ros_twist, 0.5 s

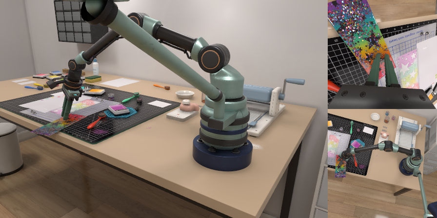R 636 109 30, 40 7 -91, 89 -28 37, 11. Camera -284 685 395, 56 -76 -32, -81 -59 0

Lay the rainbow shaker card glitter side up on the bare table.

twist: {linear: {x: -0.037, y: 0.056, z: 0.079}, angular: {x: 0.01, y: -0.22, z: 0.19}}
gripper: {position: 0.052}
